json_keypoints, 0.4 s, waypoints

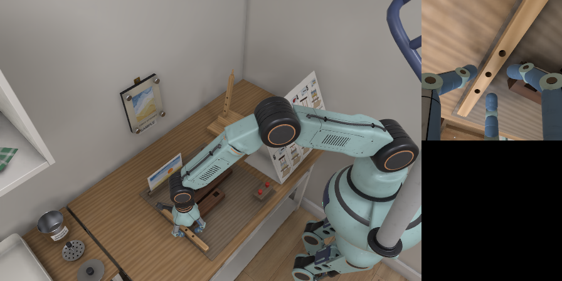R 505 325 816, -1 0 -100, -32 -95 1, 45, tips 0 -30 147, 27 16 147, -26 15 147. Base. Camera 185 776 1862, 30 -61 -73, -91 -42 -2
{"arm": {"points": [506.1, 325.4, 936.2, 515.0, 355.7, 816.0, 494.5, 294.1, 816.5], "thumb": [0.0, -30.1, 146.9], "index": [26.8, 15.8, 146.5], "middle": [-26.3, 15.0, 146.9]}, "base": [0.0, 0.0, 0.000]}

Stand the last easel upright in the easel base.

{"arm": {"points": [507.4, 328.0, 924.6, 513.8, 351.1, 804.4, 498.2, 304.0, 804.8], "thumb": [0.0, -20.1, 146.9], "index": [19.3, 10.7, 146.5], "middle": [-17.8, 10.5, 146.9]}, "base": [-0.2, 0.0, 0.000]}
